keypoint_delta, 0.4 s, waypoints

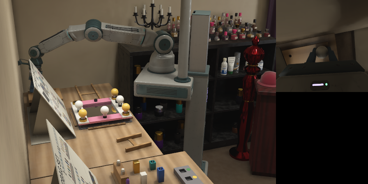R -613 721 1864, -22 98 -4, -21 -1 98, 37. Base. Camera 760, 0 37 93, 100 0 0

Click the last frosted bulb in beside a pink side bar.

R509470496493500535509500465 B500500500
